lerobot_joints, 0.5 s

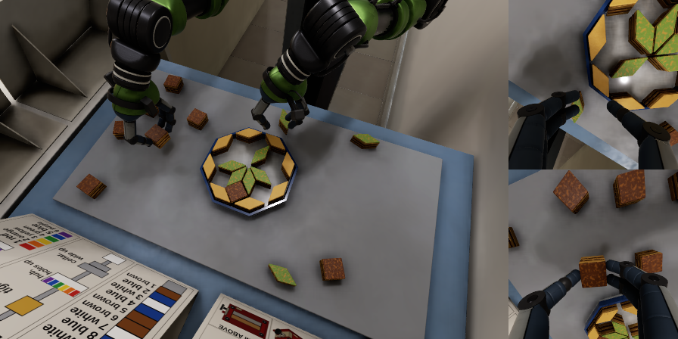R joints -3 5 105 -11 -71 -165, 557 -218 87, 0 0 -100, -97 22 0, 34, tips 0 -26 145, 12 26 146, -12 25 147. L joints -25 -6 118 19 -76 151, 421 25 85, 0 0 -100, 57 -82 0, 38, tips 0 28 146, 12 -27 146, -12 -27 146. Torso joints 735. Base. Camera 783 116 587, -41 -17 -90, -39 92 0
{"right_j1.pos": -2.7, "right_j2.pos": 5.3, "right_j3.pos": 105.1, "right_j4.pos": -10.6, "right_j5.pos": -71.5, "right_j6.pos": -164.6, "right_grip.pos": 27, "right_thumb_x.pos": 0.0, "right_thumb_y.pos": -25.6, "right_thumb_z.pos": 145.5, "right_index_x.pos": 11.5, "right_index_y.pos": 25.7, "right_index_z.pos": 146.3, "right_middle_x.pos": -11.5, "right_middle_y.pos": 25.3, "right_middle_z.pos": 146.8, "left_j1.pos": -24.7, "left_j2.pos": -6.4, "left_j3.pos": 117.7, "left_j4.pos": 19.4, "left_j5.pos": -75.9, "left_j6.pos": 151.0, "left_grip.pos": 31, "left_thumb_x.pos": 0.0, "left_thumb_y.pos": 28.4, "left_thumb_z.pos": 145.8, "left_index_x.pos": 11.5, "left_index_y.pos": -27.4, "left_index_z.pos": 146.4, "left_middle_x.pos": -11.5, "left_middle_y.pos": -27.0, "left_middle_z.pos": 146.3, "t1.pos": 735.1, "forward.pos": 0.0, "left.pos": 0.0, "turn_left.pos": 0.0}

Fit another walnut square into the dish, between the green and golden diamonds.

{"right_j1.pos": -15.8, "right_j2.pos": 10.5, "right_j3.pos": 99.2, "right_j4.pos": -12.4, "right_j5.pos": -71.7, "right_j6.pos": -161.5, "right_grip.pos": 15, "right_thumb_x.pos": 0.0, "right_thumb_y.pos": -23.9, "right_thumb_z.pos": 144.9, "right_index_x.pos": 11.5, "right_index_y.pos": 22.8, "right_index_z.pos": 146.3, "right_middle_x.pos": -11.5, "right_middle_y.pos": 22.4, "right_middle_z.pos": 145.9, "left_j1.pos": -24.1, "left_j2.pos": -9.7, "left_j3.pos": 120.0, "left_j4.pos": 31.2, "left_j5.pos": -84.7, "left_j6.pos": 131.0, "left_grip.pos": 31, "left_thumb_x.pos": 0.0, "left_thumb_y.pos": 28.4, "left_thumb_z.pos": 145.8, "left_index_x.pos": 11.5, "left_index_y.pos": -27.6, "left_index_z.pos": 146.4, "left_middle_x.pos": -11.5, "left_middle_y.pos": -27.1, "left_middle_z.pos": 146.3, "t1.pos": 735.2, "forward.pos": 0.1, "left.pos": 0.2, "turn_left.pos": 0.0}
